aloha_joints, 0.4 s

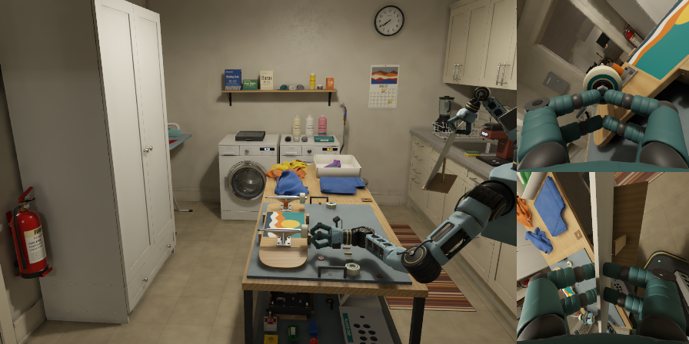R joints 118 67 -70 80 -85 111 -1, 483 -418 411, 42 13 -90, -86 -27 -44, 0, tips 19 -7 107, 19 5 107, -19 6 107, -19 -7 108. L joints 18 48 -34 94 -42 -70 132, 593 476 95, 71 71 0, 43 -43 -80, 3, tips 19 9 109, 19 -10 109, -19 -6 107, -19 6 107. Torso joints 689. Base. Camera -369 1493 738, 75 -60 -26, -63 -78 -1
[0.318, 0.836, -0.586, 1.643, -0.734, -1.228, 2.310, 0.03, 0.019, 0.009, 0.109, 0.019, -0.010, 0.109, -0.019, -0.006, 0.107, -0.019, 0.006, 0.107, 2.056, 1.169, -1.221, 1.392, -1.490, 1.933, -0.009, 0.00, 0.019, -0.007, 0.107, 0.019, 0.005, 0.107, -0.019, 0.006, 0.107, -0.019, -0.007, 0.108, 0.689, 0.000, 0.000, 0.000]

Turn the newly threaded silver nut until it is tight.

[0.477, 0.979, -0.798, 1.692, -0.579, -1.319, 1.319, 0.00, 0.019, 0.002, 0.104, 0.019, 0.001, 0.101, -0.019, 0.001, 0.102, -0.019, -0.001, 0.102, 2.057, 1.168, -1.220, 1.390, -1.491, 1.932, -0.009, 0.00, 0.019, 0.003, 0.098, 0.019, -0.007, 0.097, -0.019, -0.007, 0.096, -0.019, 0.009, 0.090, 0.689, 0.000, 0.000, 0.000]
